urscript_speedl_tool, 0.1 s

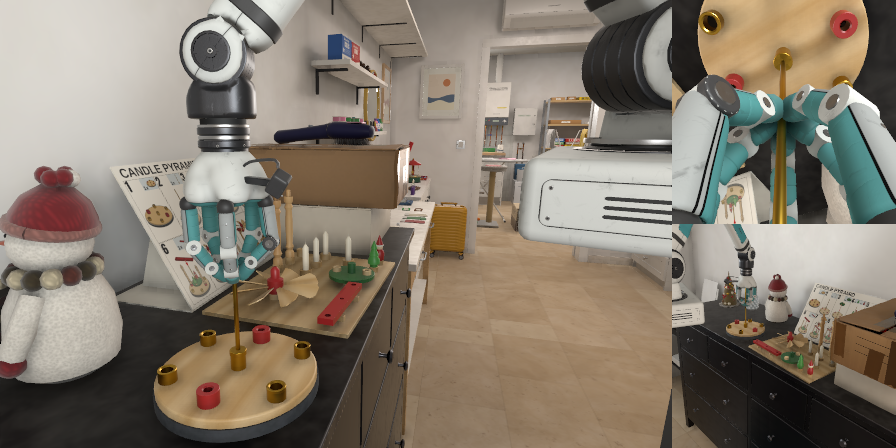R -129 173 494, 1 100 -1, -99 1 12, 4, tips 0 -13 142, 9 -4 144, 6 6 143, -6 7 143, -10 -4 144. Base. Camera 1291, 0 22 98, 100 0 0

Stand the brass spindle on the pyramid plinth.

speedl(in_tool([-0.002, -0.002, 0.000, 0.00, 0.00, 0.00]), a=5)
rq_move(239)
set_thumb([0.000, -0.015, 0.005])
set_index([0.037, -0.008, 0.021])
set_middle([0.015, 0.022, 0.019])
set_ring([-0.015, 0.022, 0.019])
set_little([-0.036, -0.008, 0.021])
set_base([0.000, 0.000, 0.00])
